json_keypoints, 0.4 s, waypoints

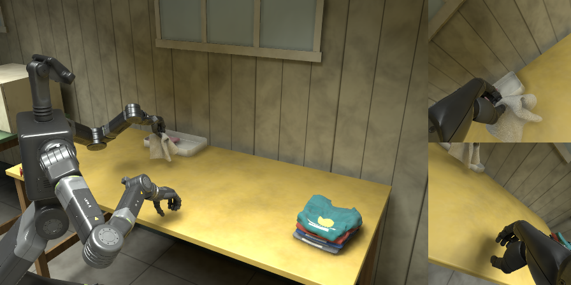R 381 -192 48, 15 8 -98, 89 42 17, 30, tips 15 24 125, 21 69 126, 4 69 125, -12 70 121, -27 72 109. L 523 263 173, 24 16 -96, -80 -52 -29, 1, tips 16 -44 122, 19 -62 126, 2 -58 126, -13 -52 121, -28 -54 109. Base. Camera -31 -1491 905, 40 83 -39, 90 -44 -2
{"right": {"points": [362.5, -202.0, 165.9, 358.7, -203.0, 43.3, 403.4, -181.7, 52.1], "thumb": [15.0, 24.1, 124.7], "index": [21.2, 69.5, 125.6], "middle": [4.3, 69.1, 124.9], "ring": [-12.2, 69.7, 121.3], "little": [-27.5, 72.0, 109.4]}, "left": {"points": [493.4, 244.2, 288.3, 514.0, 257.5, 170.3, 531.2, 268.7, 176.5], "thumb": [16.5, -43.6, 122.0], "index": [18.6, -62.4, 125.7], "middle": [2.3, -57.6, 125.6], "ring": [-12.6, -52.0, 121.4], "little": [-27.6, -54.2, 109.4]}, "base": [0.0, 0.0, 0.000]}

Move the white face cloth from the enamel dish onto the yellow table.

{"right": {"points": [362.5, -201.7, 165.8, 358.9, -202.8, 43.3, 403.3, -181.6, 52.0], "thumb": [15.4, 24.6, 124.0], "index": [21.2, 69.4, 125.7], "middle": [4.2, 68.8, 124.9], "ring": [-12.3, 69.6, 121.3], "little": [-27.4, 71.3, 109.4]}, "left": {"points": [475.3, 227.6, 273.0, 495.9, 240.5, 155.0, 511.9, 251.0, 160.7], "thumb": [20.5, -77.6, 101.9], "index": [19.6, -35.4, 114.7], "middle": [4.4, -44.7, 119.5], "little": [-27.5, -54.1, 109.4]}, "base": [-0.1, 0.0, 0.000]}
